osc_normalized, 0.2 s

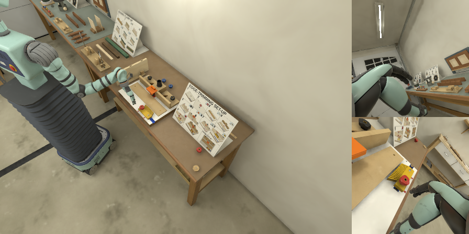R 252 -546 102, 7 11 -99, -50 -86 -13, 81, tips 13 -10 104, 20 88 105, 5 89 105. L 252 618 252, 78 14 -61, -46 -54 -71, 60, tips 12 -3 104, 18 -76 105, 4 -76 105. Base. Camera -479 -1295 1182, 54 28 -80, 46 -89 0

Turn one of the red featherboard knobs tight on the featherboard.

[-0.001, -0.006, 0.000, 0.001, 0.001, 0.035, -0.99, -0.001, 0.017, 0.002, -0.004, -0.029, 0.007, 0.000, -0.020, 0.001, 0.000, 0.000, 0.000, 0.000, 0.000, 0.000, -0.50, 0.000, 0.000, 0.000, 0.000, 0.000, 0.000, 0.000, 0.000, 0.000, 0.000, 0.000, 0.000]
